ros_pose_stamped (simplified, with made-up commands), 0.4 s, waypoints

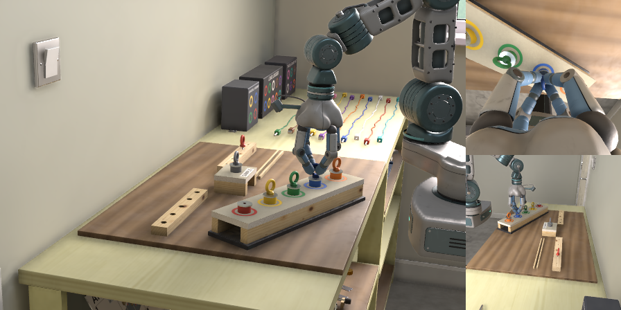R 398 -1 115, 0 0 -100, -65 -76 0, 14, tips 0 -17 157, 13 0 157, 0 17 158, -13 0 157. Base. Camera 112 1625 614, 27 -92 -28, -96 -29 3
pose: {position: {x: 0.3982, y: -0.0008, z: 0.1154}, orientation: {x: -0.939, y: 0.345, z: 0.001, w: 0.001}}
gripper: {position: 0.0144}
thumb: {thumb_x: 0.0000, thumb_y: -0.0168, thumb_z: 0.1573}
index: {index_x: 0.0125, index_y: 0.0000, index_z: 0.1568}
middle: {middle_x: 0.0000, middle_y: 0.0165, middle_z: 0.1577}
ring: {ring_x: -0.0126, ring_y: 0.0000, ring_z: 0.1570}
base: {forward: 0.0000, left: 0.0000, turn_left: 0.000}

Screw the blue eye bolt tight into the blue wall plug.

pose: {position: {x: 0.3969, y: -0.0015, z: 0.1165}, orientation: {x: -0.903, y: 0.429, z: 0.001, w: 0.001}}
gripper: {position: 0.0002}
thumb: {thumb_x: 0.0000, thumb_y: -0.0087, thumb_z: 0.1532}
index: {index_x: 0.0016, index_y: 0.0010, index_z: 0.1508}
middle: {middle_x: 0.0000, middle_y: 0.0027, middle_z: 0.1508}
ring: {ring_x: -0.0026, ring_y: 0.0010, ring_z: 0.1520}
